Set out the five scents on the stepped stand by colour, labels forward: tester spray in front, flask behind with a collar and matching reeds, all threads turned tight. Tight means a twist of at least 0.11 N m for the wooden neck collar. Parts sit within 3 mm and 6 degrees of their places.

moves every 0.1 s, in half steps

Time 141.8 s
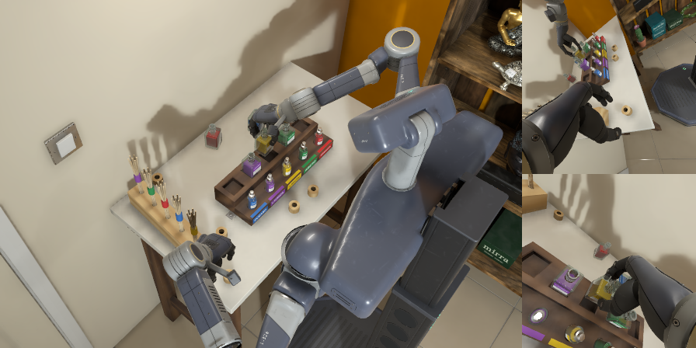C553 R509808518499600501422499562039t515518624i524572625m507572626r490542556l478542551e599740538 L480805410500600499457499410056t515488625i524418626m506418625r490460566l478461559e495759318

R520512493498510499500e500504500
hold
hold
hold
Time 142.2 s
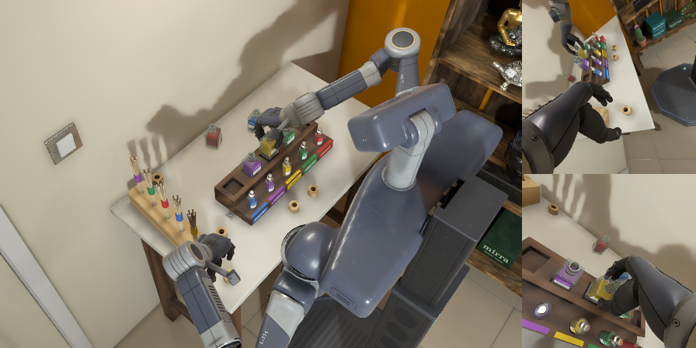C553 R512810517499600500425499566039t515518624i524572625m507572626r490542556l478542551e600741538 L480805411500600499457499410056t515488625i524418626m506418625r490460566l478461559e495758318

R501498498502500496500
R501500498502502494500
R501504498
R501508498
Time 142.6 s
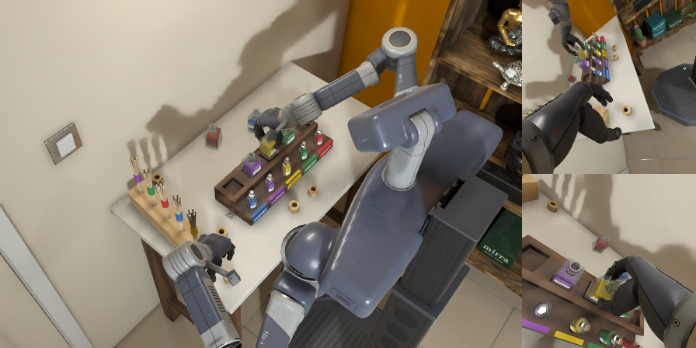C553 R512810517502600501425501566039t515518624i524572625m507572626r490542556l478542551e597740538 L480805411500600499457499410056t515488625i524418626m506418625r490460566l478461559e495758318

R503514499
R503518499
R503518499
R503518497
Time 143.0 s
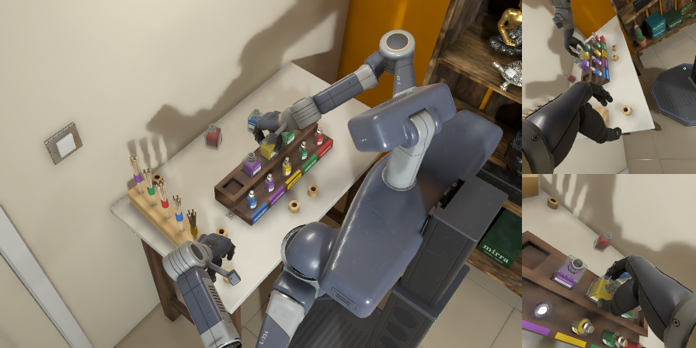C553 R512814517502600501425501566039t515518624i524572625m507572626r490542556l478542551e597743539 L480805411500600499457499410056t515488625i524418626m506418625r490460566l478461559e495758318

R503512499
R503508499
hold
hold
